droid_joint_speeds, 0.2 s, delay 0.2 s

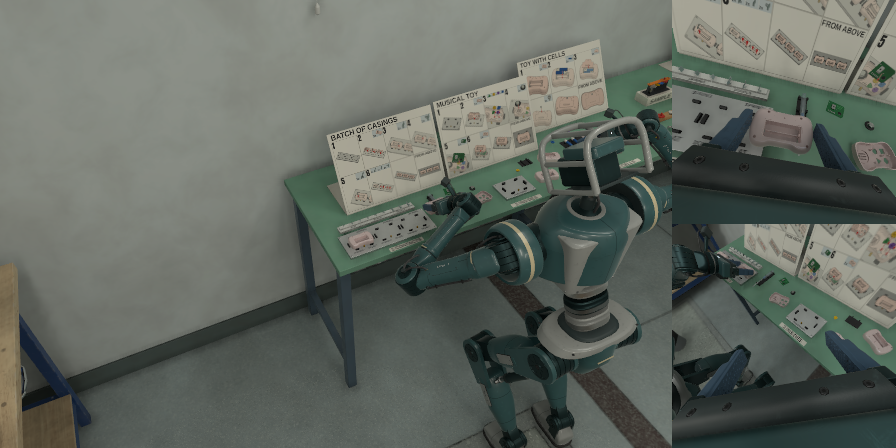R joints -1 74 50 136 -62 86 -5, 309 -267 1070, 47 57 -67, 80 -60 6, 110. L joints 42 42 -47 135 -163 95 59, 480 175 900, 81 2 -59, 1 -100 -1, 84. Torso joints 288. Base. Camera -782 1057 2242, 68 -27 -68, -41 -91 -6

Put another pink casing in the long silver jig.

[0.00, 0.01, 0.00, 0.00, 0.00, -0.01, 0.01, 0.00, 0.00, 0.01, 0.00, 0.00, 0.00, -0.01, 0.00, 0.29, 0.000, 0.000, -0.010, 0.01]
